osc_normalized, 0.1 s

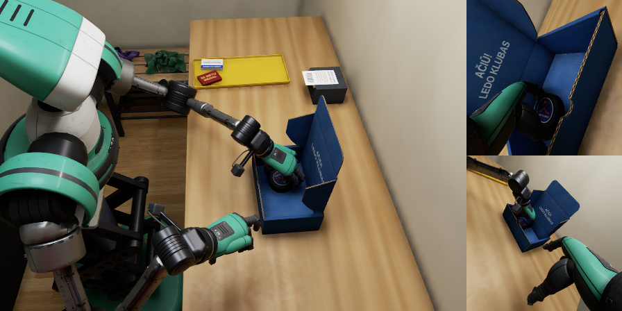R 421 -265 1024, 16 10 -98, 80 57 19, 96, tips 15 -12 123, 24 102 126, 6 106 126, -10 40 66, -21 39 59. L 582 -3 884, 13 22 -97, -88 48 -1, 68, tips 16 -6 125, 24 -90 126, 7 -88 125, -10 -42 56, -22 -41 51. Base. Camera 398 -630 1775, 4 63 -78, 100 -6 0

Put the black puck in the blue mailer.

[0.000, 0.000, 0.000, 0.000, 0.000, 0.000, -1.00, 0.000, 0.000, 0.000, 0.000, 0.000, 0.000, 0.000, 0.000, 0.000, 0.000, 0.000, 0.000, 0.000, 0.000, 0.000, 0.000, 0.000, 0.000, 0.000, 0.000, 0.000, -0.47, 0.003, 0.009, 0.000, 0.000, 0.000, 0.000, 0.000, -0.008, 0.001, 0.000, 0.000, 0.000, 0.000, 0.000, 0.000, 0.000, 0.000, 0.000]
